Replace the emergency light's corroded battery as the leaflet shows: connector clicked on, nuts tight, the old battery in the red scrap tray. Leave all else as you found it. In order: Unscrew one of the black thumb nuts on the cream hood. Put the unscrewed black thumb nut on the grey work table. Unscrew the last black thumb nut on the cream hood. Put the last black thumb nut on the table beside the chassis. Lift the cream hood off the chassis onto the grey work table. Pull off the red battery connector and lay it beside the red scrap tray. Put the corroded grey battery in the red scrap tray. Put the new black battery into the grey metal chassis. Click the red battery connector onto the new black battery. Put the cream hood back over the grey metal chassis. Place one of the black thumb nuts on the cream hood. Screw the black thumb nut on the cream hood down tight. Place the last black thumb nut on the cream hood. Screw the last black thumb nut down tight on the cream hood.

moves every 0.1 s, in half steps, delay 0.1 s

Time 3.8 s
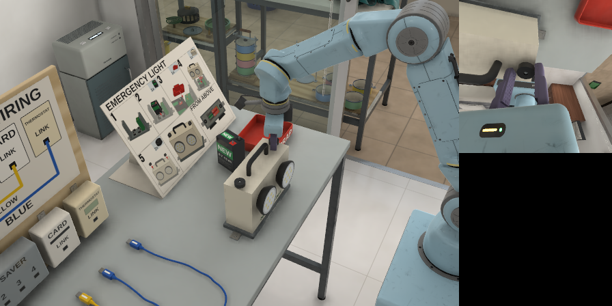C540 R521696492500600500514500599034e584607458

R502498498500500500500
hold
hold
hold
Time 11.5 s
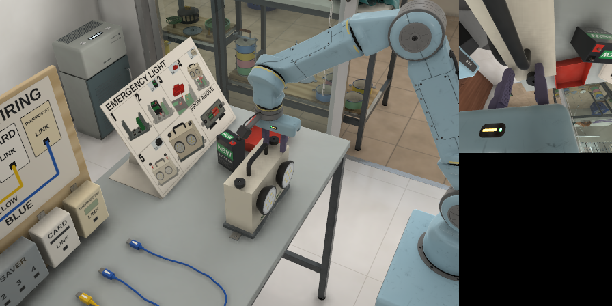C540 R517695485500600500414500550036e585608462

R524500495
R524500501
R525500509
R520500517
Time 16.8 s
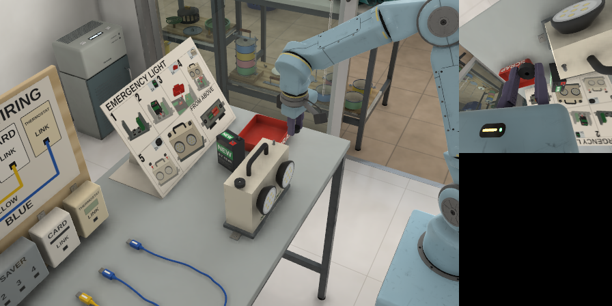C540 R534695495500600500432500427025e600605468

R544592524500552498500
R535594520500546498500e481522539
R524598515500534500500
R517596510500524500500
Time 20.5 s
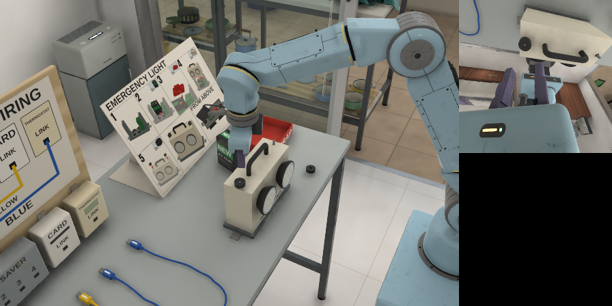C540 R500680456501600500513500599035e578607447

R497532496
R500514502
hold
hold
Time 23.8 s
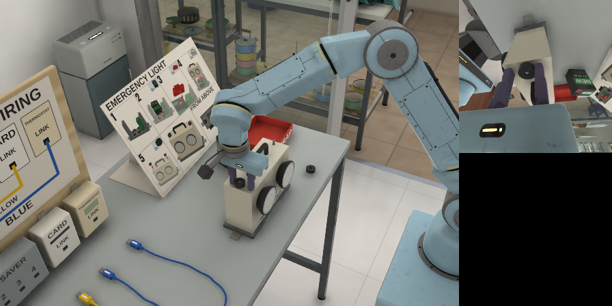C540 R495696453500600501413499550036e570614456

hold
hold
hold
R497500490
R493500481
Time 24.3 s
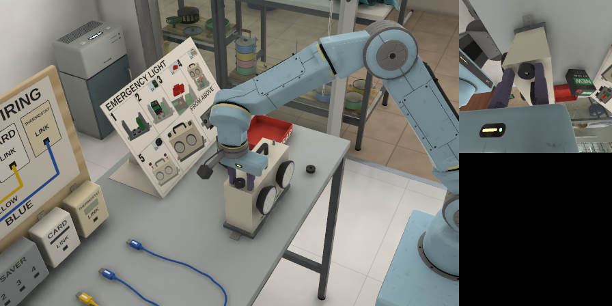C540 R495696453500600500414500550036e570615456

R495500476
R503500475
R511500476
R520500483
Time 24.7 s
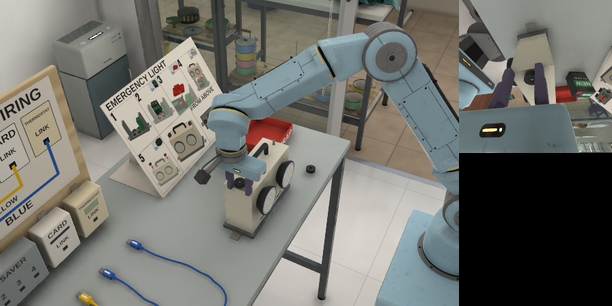C540 R494696449499600501413499550036e569615455

R525500491
R526500495
R524498501
R523498509
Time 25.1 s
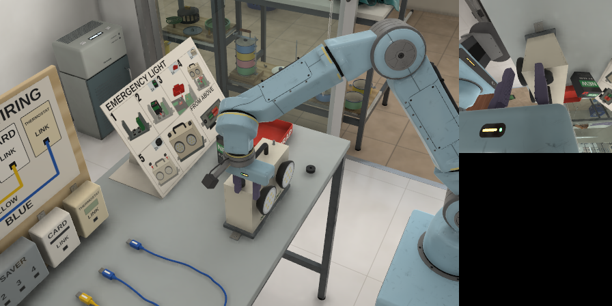C540 R498696446499600500413499550036e572612453

R520498517
R515498524500502500500
R512498527
R508500527
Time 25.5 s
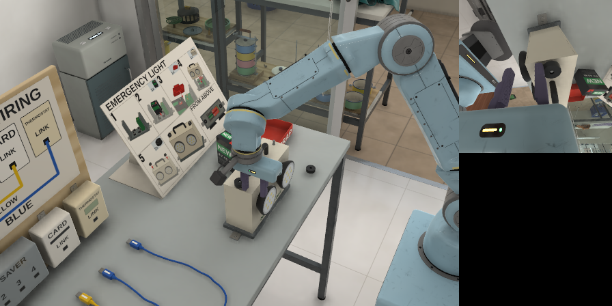C540 R502696448500600499414500550036e575611453

R502500530
R493500527
R485500526
R479500521
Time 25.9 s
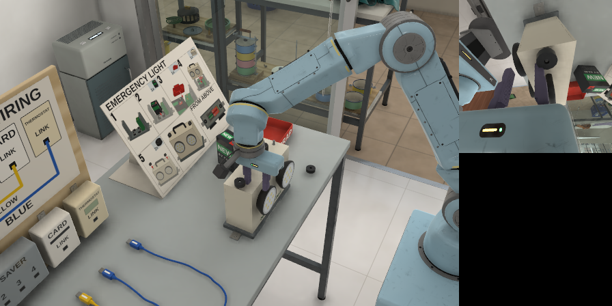C540 R503696453500600500414500551036e576610455

R478500513
R475500509e483514512
R476500499
R477500491
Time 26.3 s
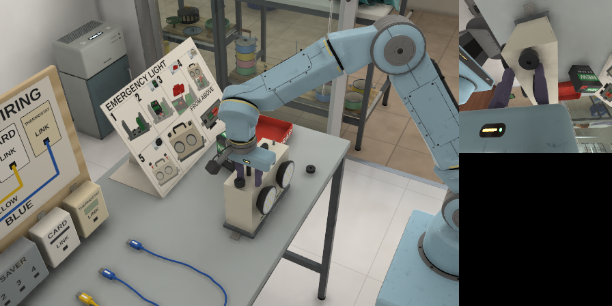C540 R499696456500600500414500551036e574613457

R482500482
R485500478
R489500477
R491500479
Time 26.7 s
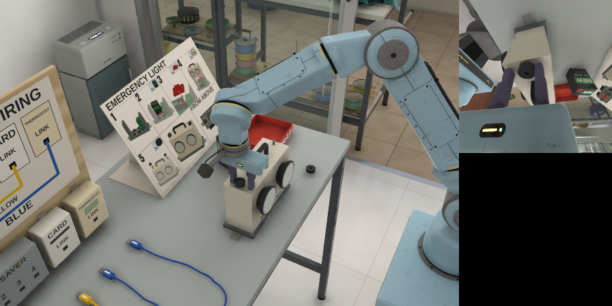C540 R495696453500600500414500551036e570614456

R497500476
R503500473
R511500476
R520500481
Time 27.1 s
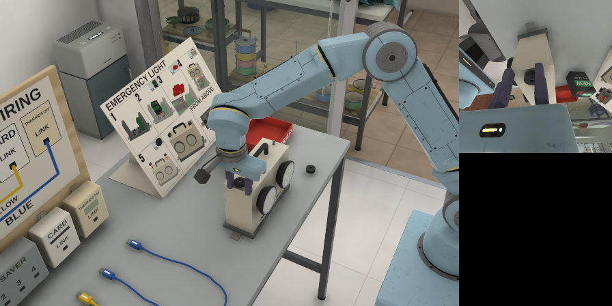C540 R494696449499600500414499550036e569615455

R523500489
R526500495
R524500501
R525500509
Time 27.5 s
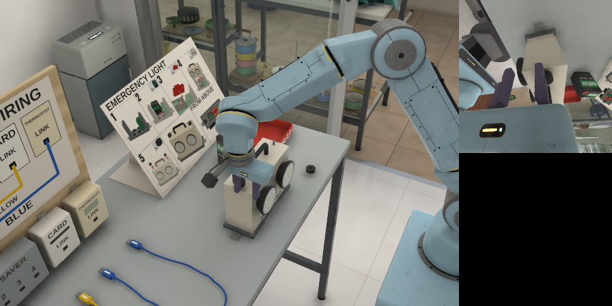C540 R498696446499600500414500550036e572612453

R521500519
R515500524
R510500529
R508500527
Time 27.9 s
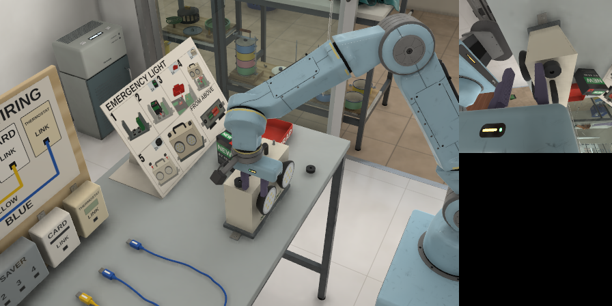C540 R502696448500600499414500550036e575610453

R502500530
R494500529
R485500524
R478500519
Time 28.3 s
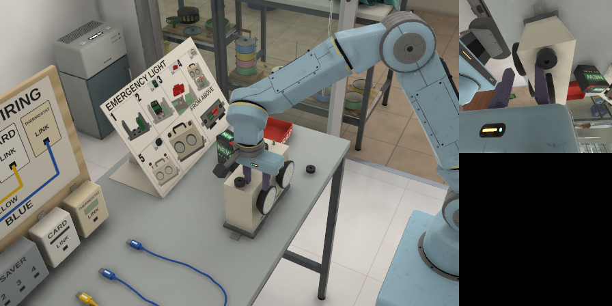C540 R503696453500600500414500551036e577610455

R476500513
R475500509
R476500499e483512508
R479500491e485512506
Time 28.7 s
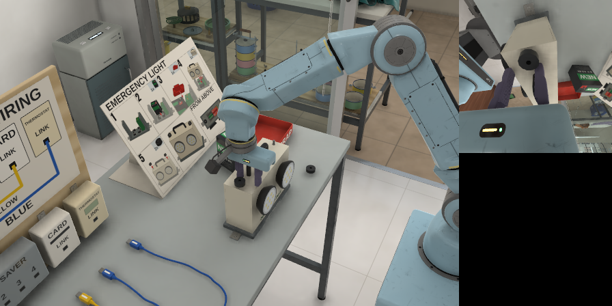C540 R499696456500600500414500551036e574612456

R482500484
R485500478
R489500477
R491500477
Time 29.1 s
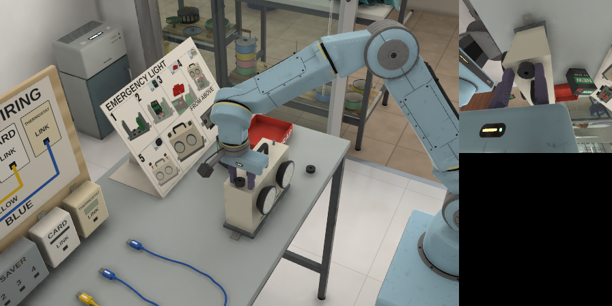C540 R495696453500600500414500551036e570614457

R497500474
R501500476
R511500478
R520500483
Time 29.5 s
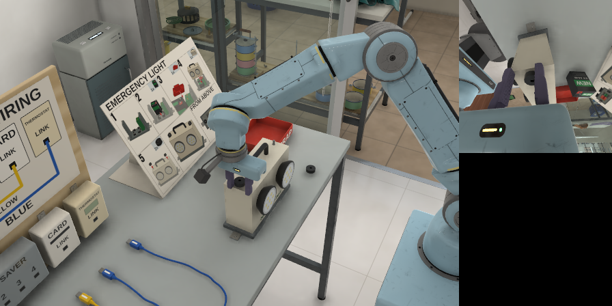C540 R494696448499600500414499551036e569615455

R523500489
R524500495
R524500501
R525500509
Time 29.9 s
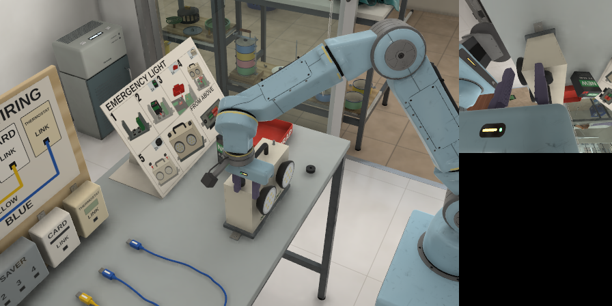C540 R498696446499600500414500550036e572613453

R520500517
R515500524
R512500529
R508500527
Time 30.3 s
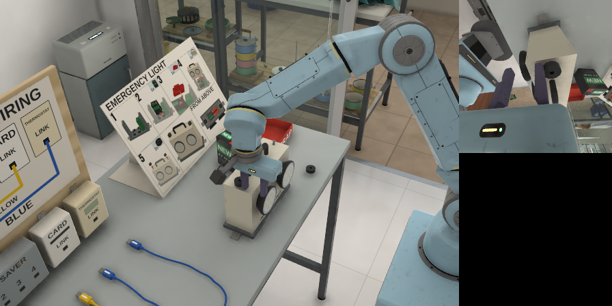C540 R502695448500600499414500550036e575611453

R502498530
R494498529
R483500526
R479500521
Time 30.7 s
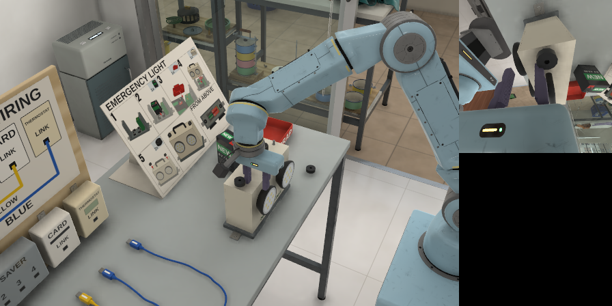C540 R503695453500600500414501551036e577610455

R478500513
R477500507
R478500499
R479500493
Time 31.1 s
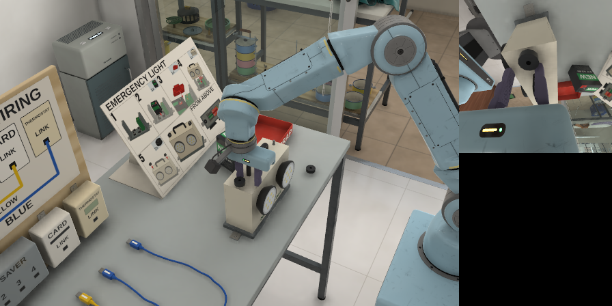C540 R498695456500600500414500551036e574612456

R482500484
R487500481
R491500491e492506503
R494500499e495504507
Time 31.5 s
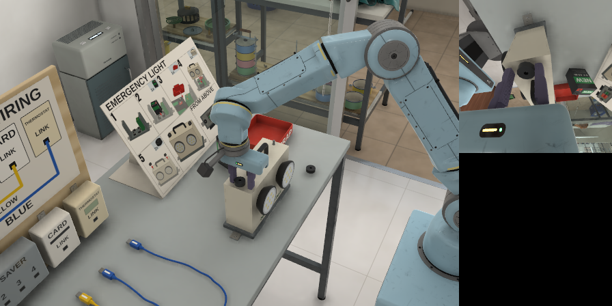C540 R495695453500600500414500551036e571614456

Re497502504
hold
R500500500
hold
R500500500500500500493
R504500497
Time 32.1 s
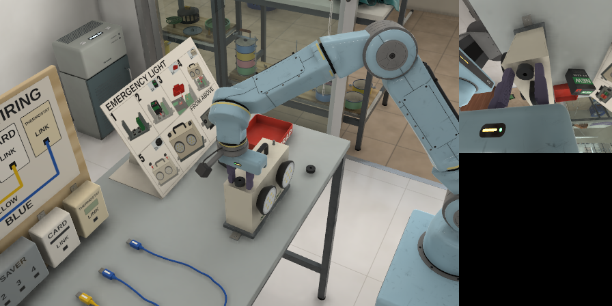C540 R494695454500600500414500551036e570615457

R506500497500500500479
hold
hold
hold
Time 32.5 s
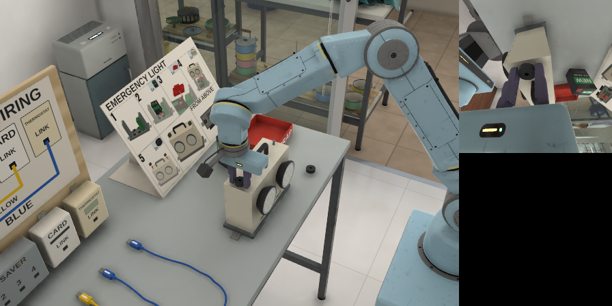C540 R495695453500600500414500551026e570614456

R502498498500494500500
R499498496500472500500
R499500494500448500500
R499500494500438500500
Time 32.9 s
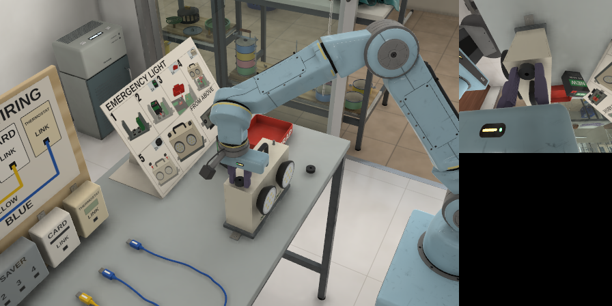C540 R495695453500600500407500538026e570614457

R501500492502436500500
R501500492502438500500
R503500492500438500500e500506518
R503500494500436500500
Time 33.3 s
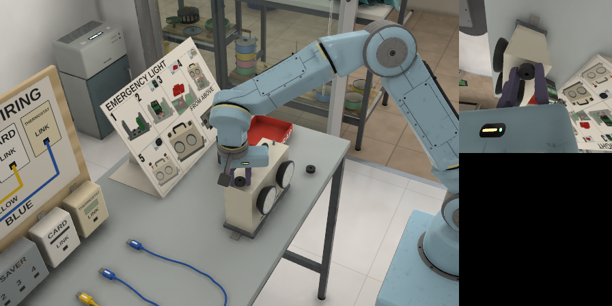C540 R494695451500600501400500492026e570615459

R503498494500438500500
R503496496500462500500
R502492498
R502494500
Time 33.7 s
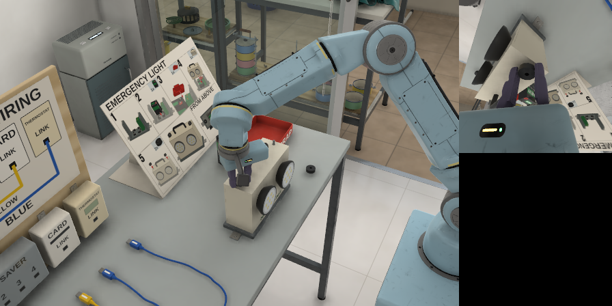C540 R495695450499600500409499458026e570616462

hold
hold
R502490500
R502476500
R502460498
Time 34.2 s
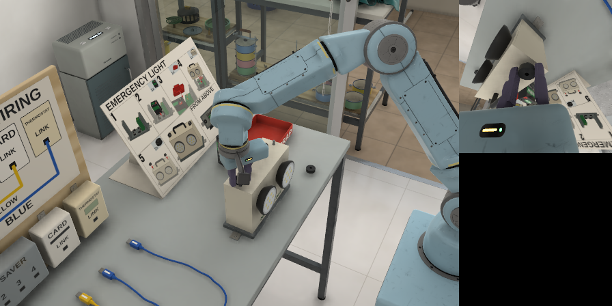C540 R495693450499600500409499458026e571616461

R498456488500498500500
R493476461
R489504431
R487536419500498498500e467516480
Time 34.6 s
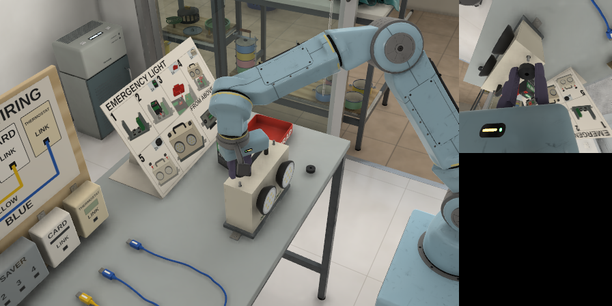C540 R495686448499600500410499457026e572614458

R489558419500492500500
R488574427500476500500
R491580435500458500500
R493590450500438500500
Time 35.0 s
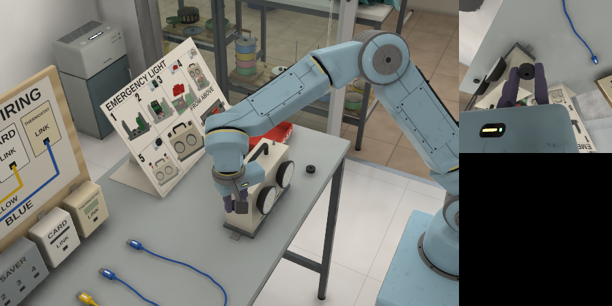C540 R492697429500600500414500449026e564618454

R495598464500428502500
R497602480500438502500e454552518
R499598494500458500500
R500580500498478500500
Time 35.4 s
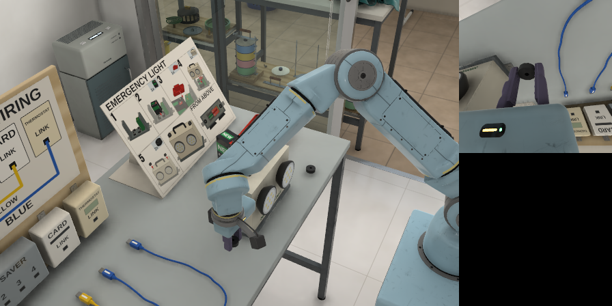C540 R491718421500600501446500416026e553628455

R502558500
R500538502500498500500
R500526502502500500510
R500512500502500500508
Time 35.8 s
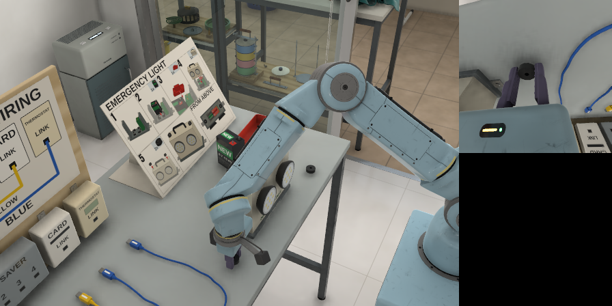C540 R491732421500600500456500410026e548635457

R500504498500500500500
hold
R500500500
hold
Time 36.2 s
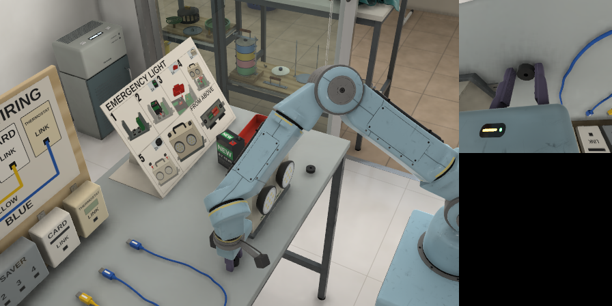C540 R491734421500600500455500410034e547636456

hold
R497488496
R497472494
R497442494500506502500
R498418498500514502500e532460496
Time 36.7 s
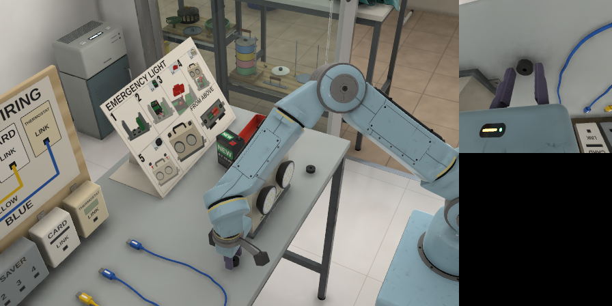C540 R490729420500600500455500411034e548635456

R500406502500522500500e538456495
R501404506500532500493e541454491
R504400512501544504500e547452486
R507402521501556504500e551452485
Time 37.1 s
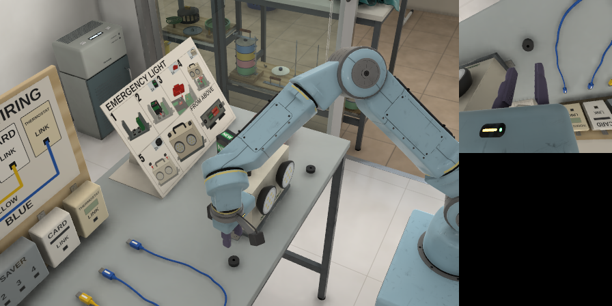C540 R490709421498600501438499422027e556625454

R509408535501570504500e553454487
R512416547501580504500e555456491
R517426564499586506500
R522438578499586508500
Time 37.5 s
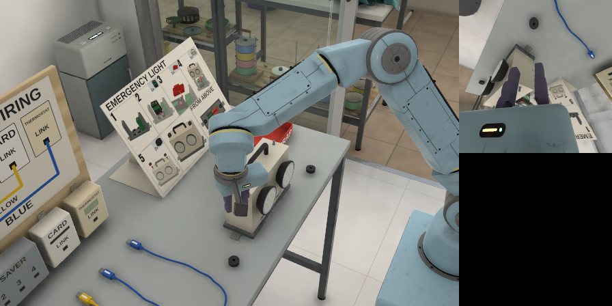C540 R493689429495600503406496466027e567615451

R525456585497582508500
R526468591497576506500
R527480597497564506500
R527490595499550504500
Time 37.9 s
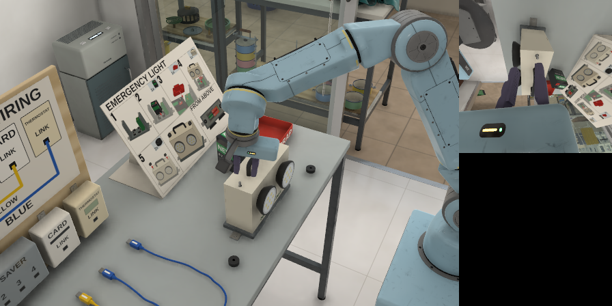C540 R498680448491599505404490525027e579608451

R528496593499536504500
R526500589498526502500e526496527
R521500566498514502500
R512500543500508500500
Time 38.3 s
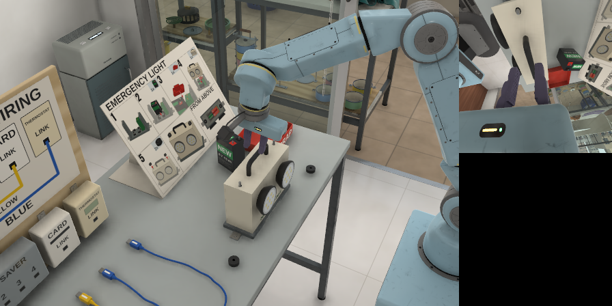C540 R504679468490599506413488549027e586606455

R505500520
hold
R500500500
hold
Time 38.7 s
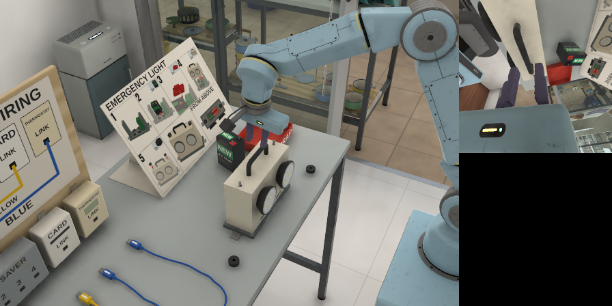C540 R505679472490599506414488550027e587606457

hold
hold
R504510501
R506520501500500502500
R506532503
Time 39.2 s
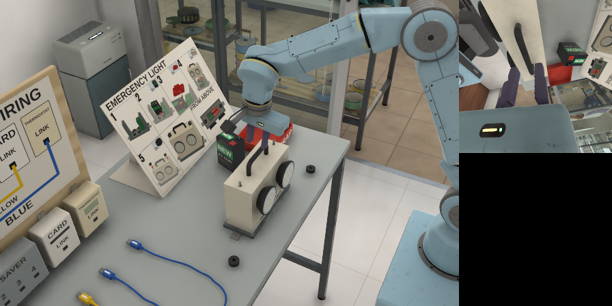C540 R506681472490599506414488550027e587606457

R504538501
R502538500
R502534500
R502530500
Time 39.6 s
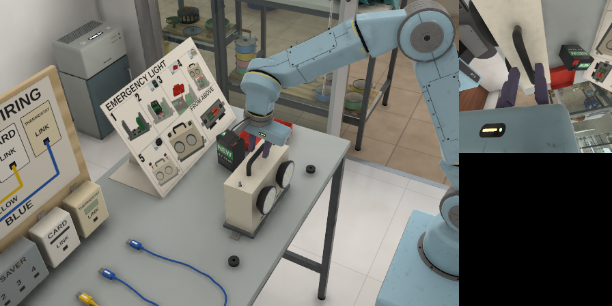C540 R507689472489599507414487550027e586606458

R500524500
R504514497
R506504497
hold
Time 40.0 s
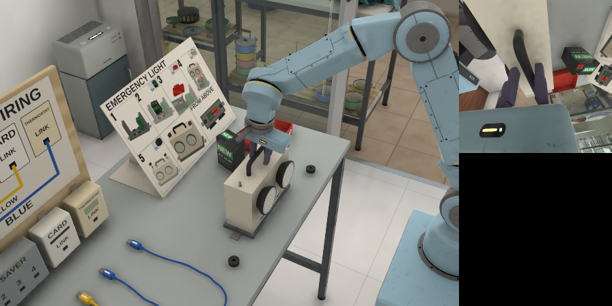C540 R507693472489599506414488550027e585607459

hold
R500500500500500500473
hold
hold
hold
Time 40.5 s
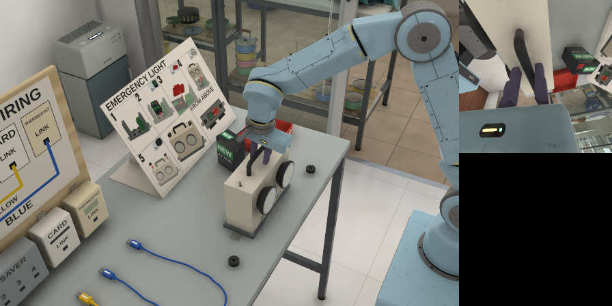C540 R507693471489599507414487550019e585607458

hold
hold
hold
hold
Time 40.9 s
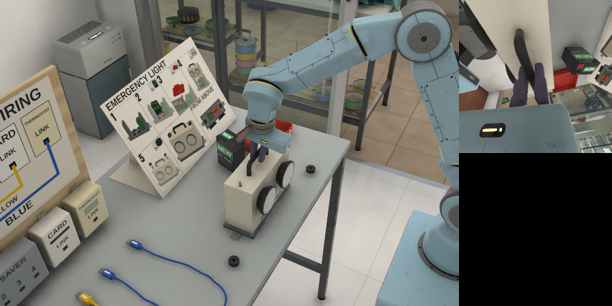C540 R507693471489599506414487550011e585607458

R500490500
R500480500
R500466500
R500454500
R500436500
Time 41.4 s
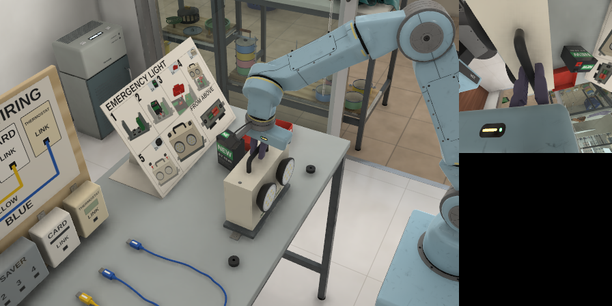C540 R507689471489599507414487550011e587606457

R500422500
R502416500
R500416500
R500412498500498500500
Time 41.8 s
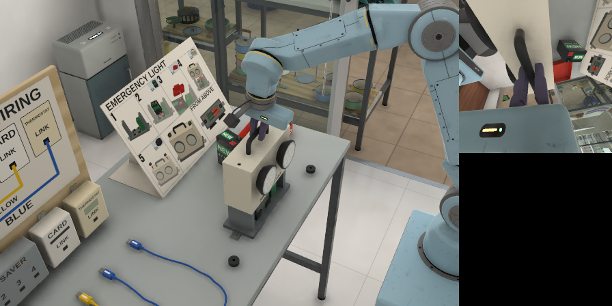C540 R508674472489599507414488550011e591604454

R500412500e510496499
R498410500
R494412501
R475414497
